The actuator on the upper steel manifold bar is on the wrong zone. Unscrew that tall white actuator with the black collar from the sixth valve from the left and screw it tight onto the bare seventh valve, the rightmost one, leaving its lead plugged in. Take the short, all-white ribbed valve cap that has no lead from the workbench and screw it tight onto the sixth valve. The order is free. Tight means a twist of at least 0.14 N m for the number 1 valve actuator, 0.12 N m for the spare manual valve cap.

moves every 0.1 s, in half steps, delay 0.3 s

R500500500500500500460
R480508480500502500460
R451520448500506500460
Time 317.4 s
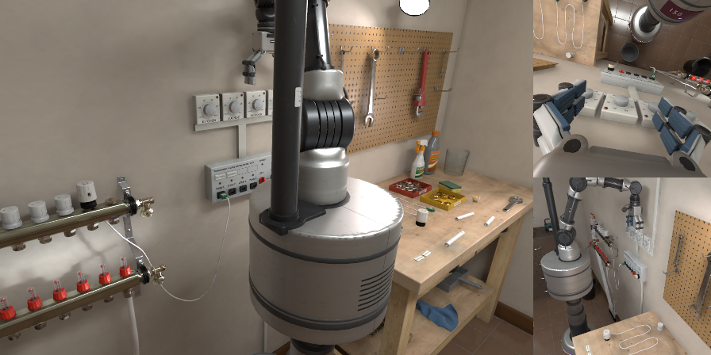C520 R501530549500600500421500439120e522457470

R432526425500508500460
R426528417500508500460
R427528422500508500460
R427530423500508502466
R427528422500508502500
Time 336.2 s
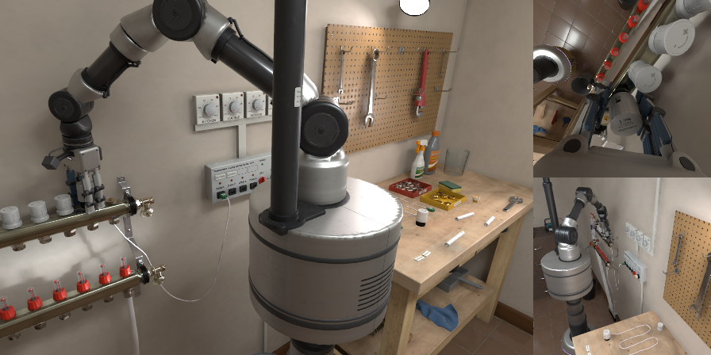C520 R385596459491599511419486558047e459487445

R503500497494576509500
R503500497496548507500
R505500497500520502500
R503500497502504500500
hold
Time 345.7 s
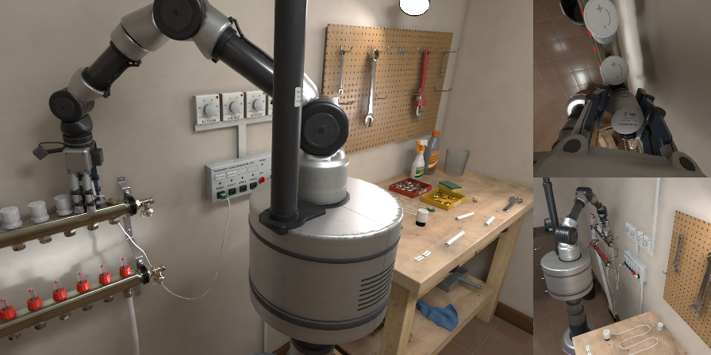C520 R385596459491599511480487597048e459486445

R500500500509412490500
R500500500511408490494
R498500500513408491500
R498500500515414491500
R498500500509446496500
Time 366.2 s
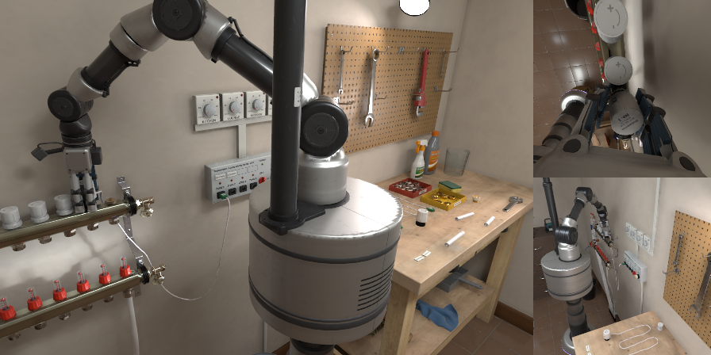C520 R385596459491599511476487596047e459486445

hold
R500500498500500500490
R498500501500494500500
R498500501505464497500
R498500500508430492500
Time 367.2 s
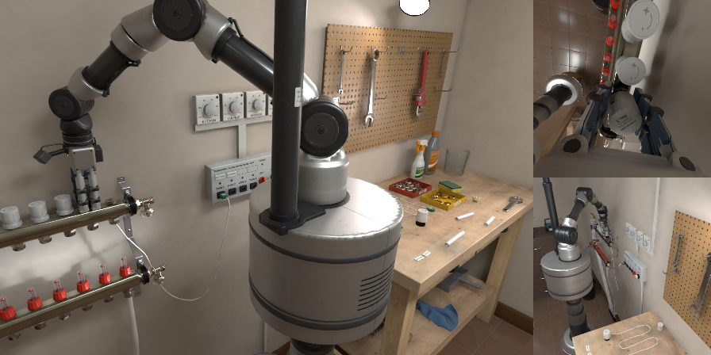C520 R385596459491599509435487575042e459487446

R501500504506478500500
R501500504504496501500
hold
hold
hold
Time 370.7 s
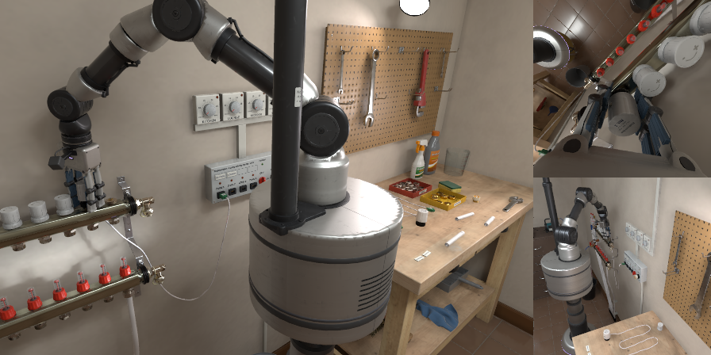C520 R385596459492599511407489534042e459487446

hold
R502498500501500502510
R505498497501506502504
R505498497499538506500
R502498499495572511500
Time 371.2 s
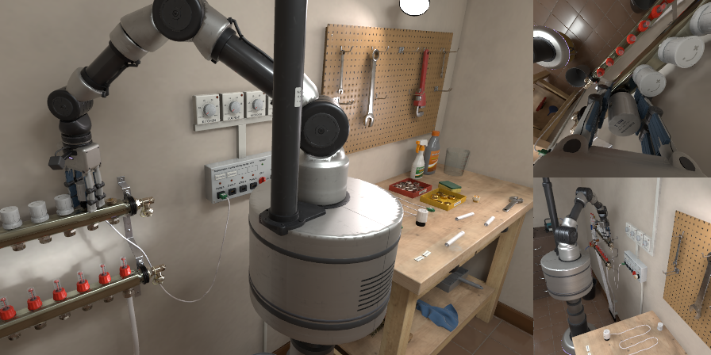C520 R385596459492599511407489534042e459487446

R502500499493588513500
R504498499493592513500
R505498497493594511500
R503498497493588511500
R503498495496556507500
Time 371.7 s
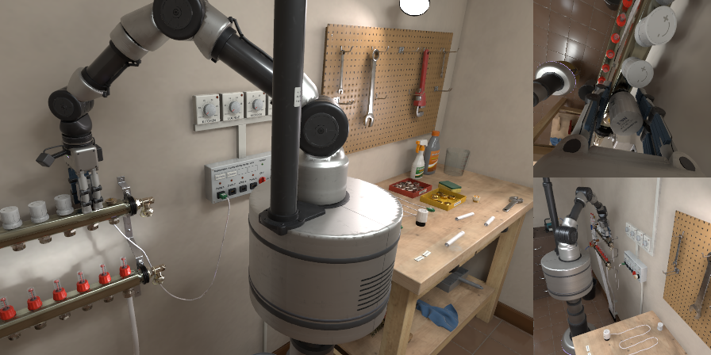C520 R385596459491599511435486575047e459486445

R503500495499522504500
hold
hold
hold
R499500498500500500490
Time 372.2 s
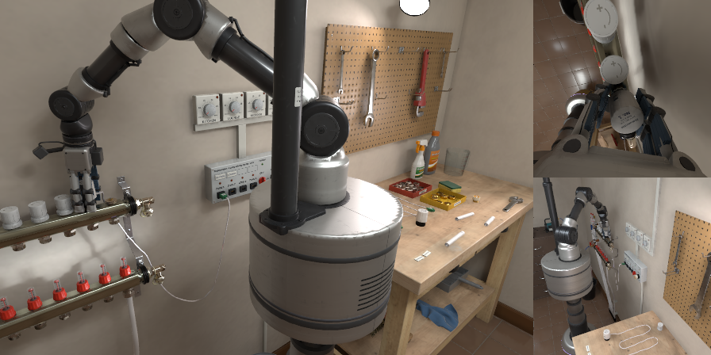C520 R386596459491599511480487597047e459486445

R498500501500494500500
R498500501505464497500
R500500500510430492500
R502500500513412491500
R501500502513408491493
R501498502515408491500
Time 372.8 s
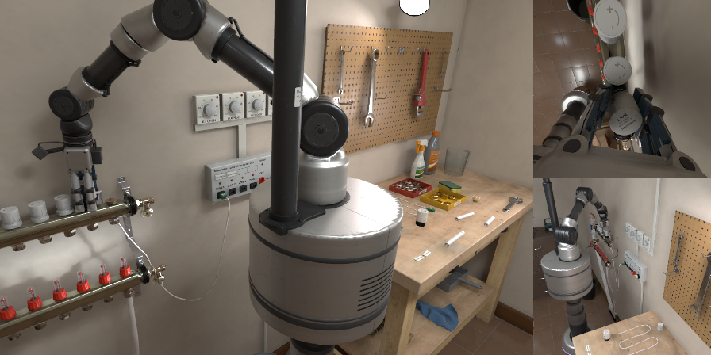C520 R385596459491599510470488595043e459487446

R501498504514414493500
R501498504511444497500
hold
hold
hold
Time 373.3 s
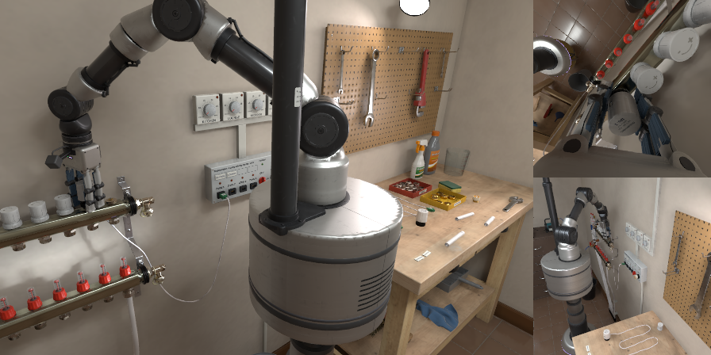C520 R385596459492599510410489543041e459487446

hold
hold
hold
R500494502504500501492
R500490500
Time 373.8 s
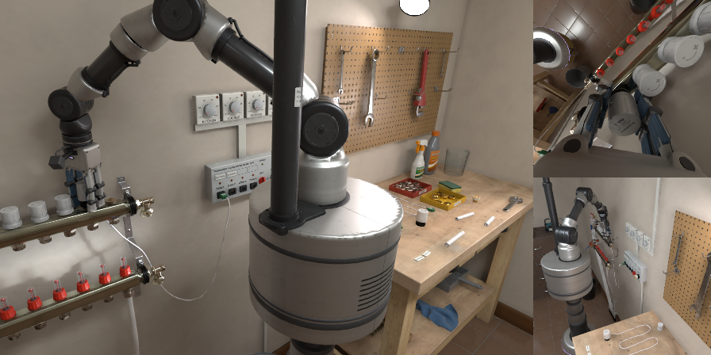C520 R385596459492599510407489534041e459487446

R500478500
R500468500503500503500
R500466500
R502484499
R498502500
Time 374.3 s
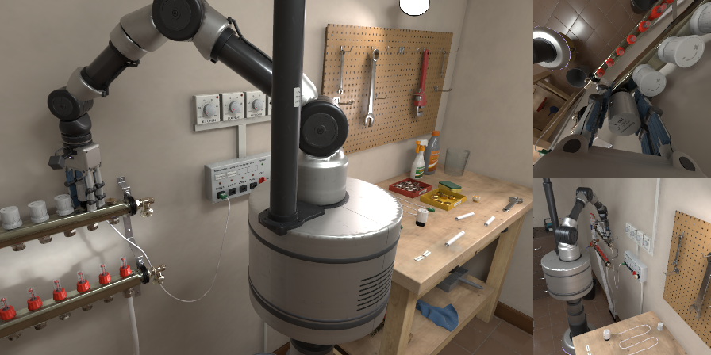C520 R385596459492599510407489534041e459487446

hold
hold
hold
R502498500
R502500500
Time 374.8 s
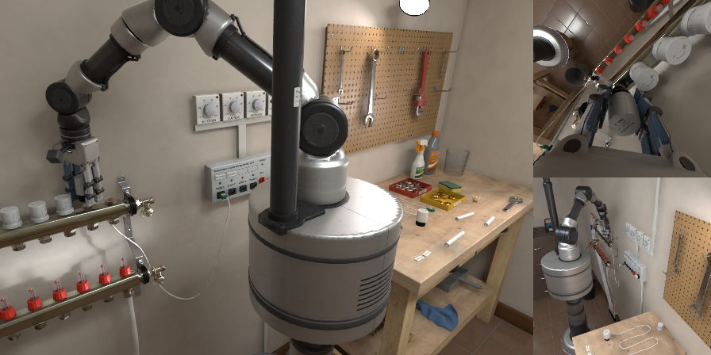C520 R385592459491599512407488534041e460485445

hold
hold
hold
hold
hold
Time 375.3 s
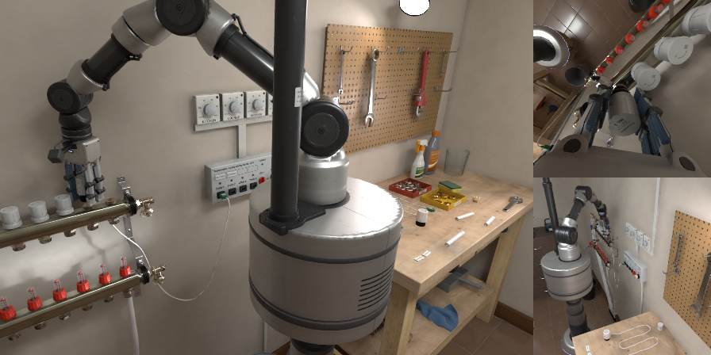C520 R385591459491599512407487534041e461484445

hold
hold
hold
hold
hold
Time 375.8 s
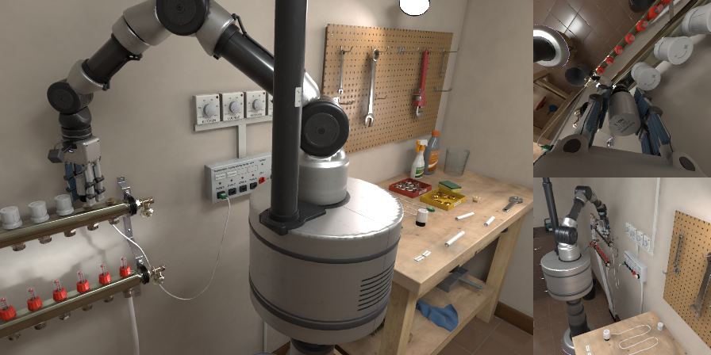C520 R385591459491599512407487534041e461484445

hold
hold
hold
hold
hold
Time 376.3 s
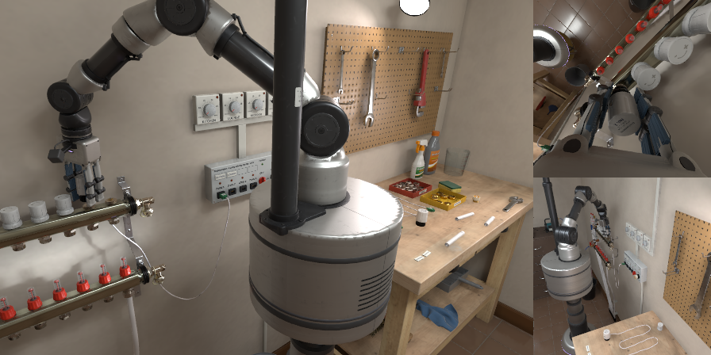C520 R385591459491599512407487534041e461484445

hold
hold
hold
hold
hold
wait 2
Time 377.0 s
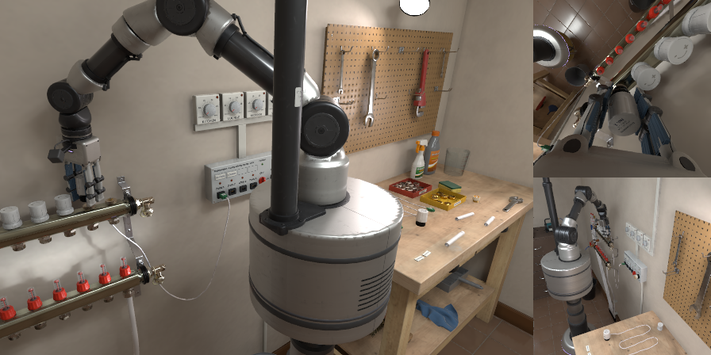C520 R385591459491599512407487534041e461484445

hold
R517496513
R535496525498500500500
R545496534496500499500
R545500534497500497500
R532504527
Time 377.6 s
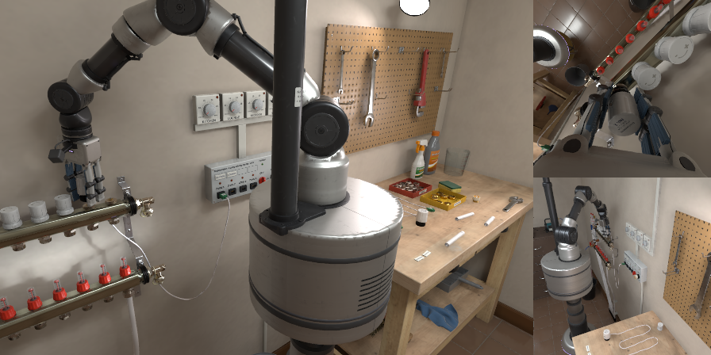C520 R387591460491599512407488534041e461484446

R519508515
R509512506
R503514503
hold
R500502500
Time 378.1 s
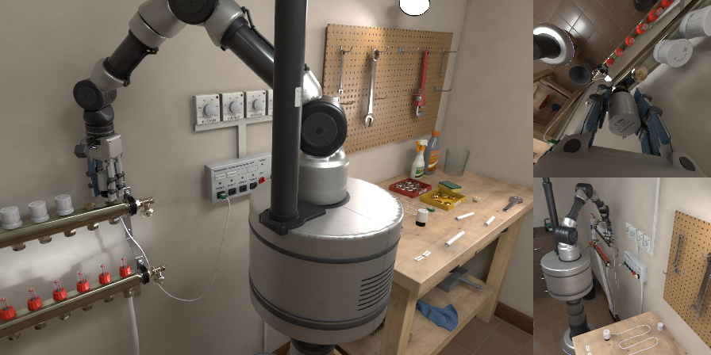C520 R396592467492599509407489534041e466479450

hold
hold
hold
hold
R498500501
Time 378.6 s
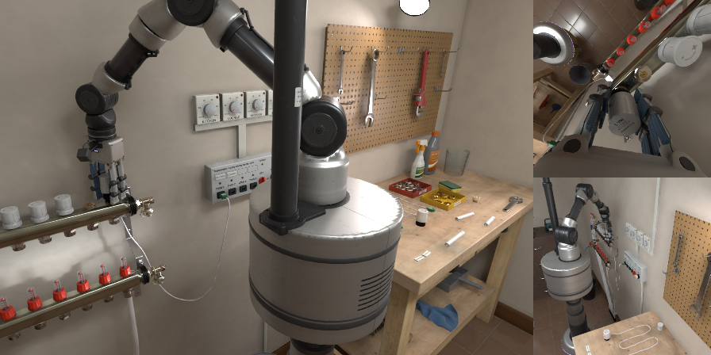C520 R396594468492599510407489534041e465480450

R496500501
hold
hold
hold
R502504499
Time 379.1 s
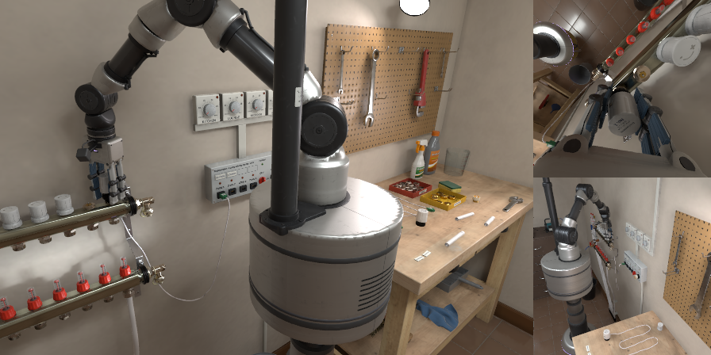C520 R396594468492599510407489534041e465480450

R502510499
R502512500
R500510500
hold
hold
hold
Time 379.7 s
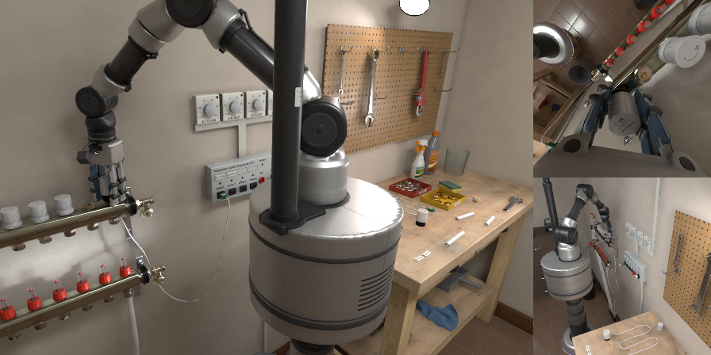C520 R396596468492599510407489534041e464481450

hold
R500504500500500500504
R500502502504500501500
R500500502505506503500
R500500502502538507500
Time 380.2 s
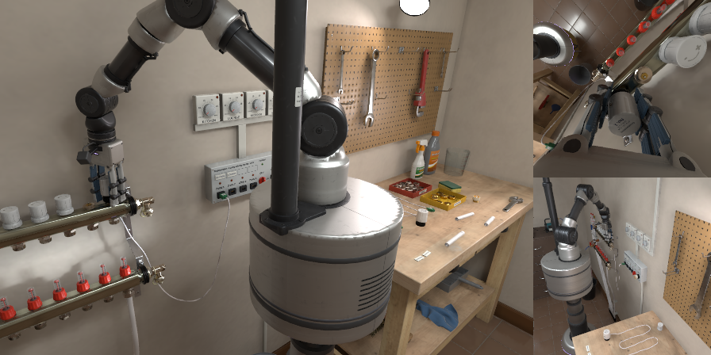C520 R396596468492599509407489534041e464481450

R500500502497572512500
R500500502494588515500
R500500502494592517500
R501500502496594517500
R501500502497588518500
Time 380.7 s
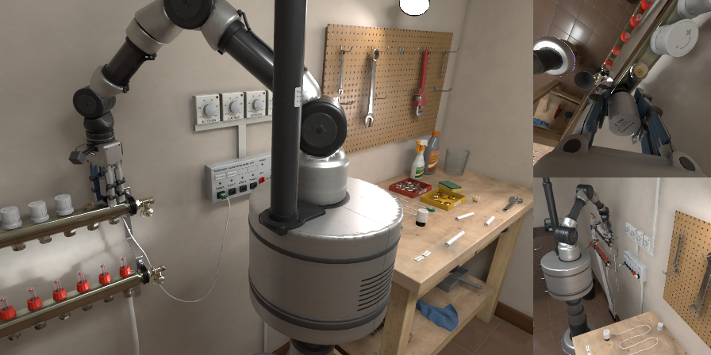C520 R396596468494599511419489557041e464481450

R501500502499558512500
hold
hold
R504500501
hold
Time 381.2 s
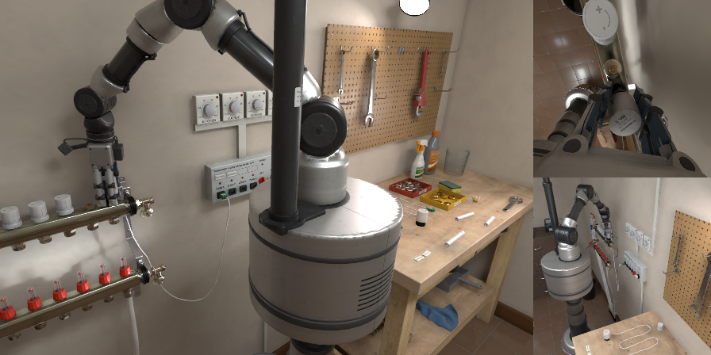C520 R396596468493599510478489597041e464481450

hold
hold
hold
R507500498507452498510
R507500496512410495505
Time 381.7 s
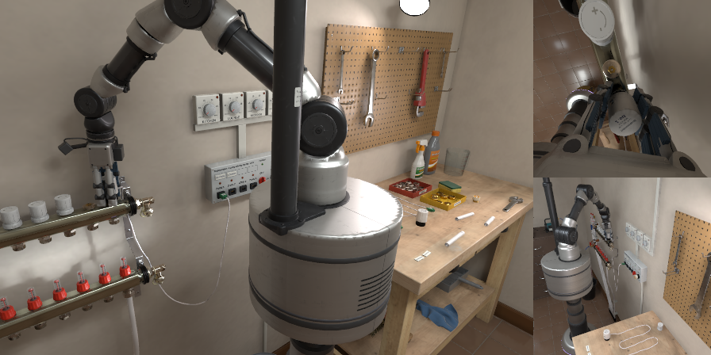C520 R396596468493599510482489598041e464481450

R505498495510416494500
R501498496507446496500
R503498497505464497500
R503498497505462497500
R500498498508434494500
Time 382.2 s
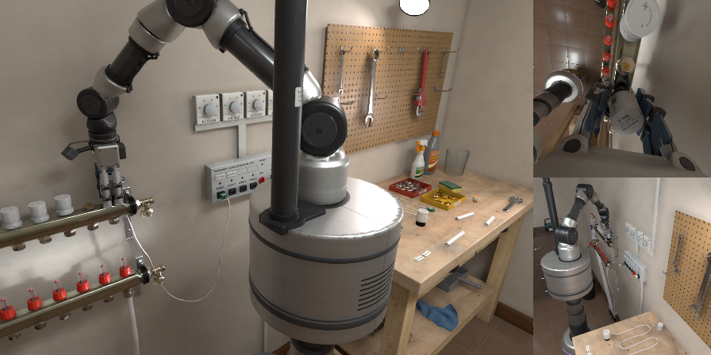C520 R396596468491599511441486579048e465480450

R498498500509412490500
R498498500506434491500
hold
R500500500502496500500
hold
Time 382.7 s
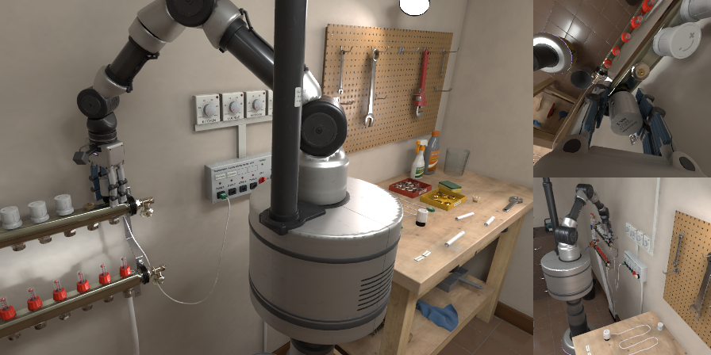C520 R396596468491599511409487538047e465480450

hold
hold
R500500502500500500490
R500500502500506502500
R500500502497540505500
